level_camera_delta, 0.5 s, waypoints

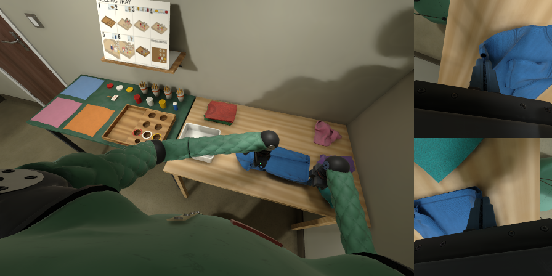R 540 839 268, -1 100 -2, -38 -2 -93, 2. L 247 783 347, -6 99 -10, 13 10 99, 2. Base. Camera 1678, 0 83 55, 100 0 0

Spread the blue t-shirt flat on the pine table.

R513492531492500504498 L529478568492524503498 B500500500
